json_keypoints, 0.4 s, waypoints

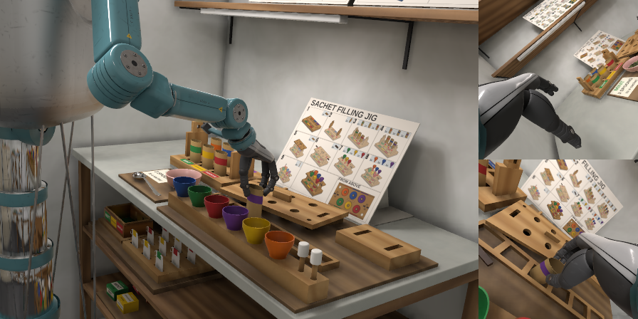R 152 -550 96, 0 0 -100, 77 -64 0, 29, tips 15 25 125, 21 68 126, 4 69 126. L 465 101 231, 27 -44 -86, -45 73 -51, 96, tips 15 12 123, 21 -106 124, 4 -106 125. Base. Camera -1029 -821 495, 93 25 -26, 28 -96 7
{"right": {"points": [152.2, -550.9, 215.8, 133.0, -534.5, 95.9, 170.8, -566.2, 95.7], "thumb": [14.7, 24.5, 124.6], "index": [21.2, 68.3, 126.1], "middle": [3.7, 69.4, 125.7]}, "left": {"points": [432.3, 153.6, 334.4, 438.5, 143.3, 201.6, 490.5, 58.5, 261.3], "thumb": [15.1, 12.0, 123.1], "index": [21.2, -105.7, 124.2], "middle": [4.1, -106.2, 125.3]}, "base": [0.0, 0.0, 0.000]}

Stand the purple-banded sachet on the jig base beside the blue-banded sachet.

{"right": {"points": [150.8, -550.9, 216.5, 141.4, -542.7, 96.4, 161.1, -559.2, 96.5], "thumb": [16.7, 45.6, 118.4], "index": [20.3, 52.7, 121.7], "middle": [4.7, 59.9, 122.9]}, "left": {"points": [432.5, 153.8, 335.1, 438.7, 143.5, 202.4, 490.6, 58.6, 262.1]}, "base": [-0.3, -0.5, 0.000]}
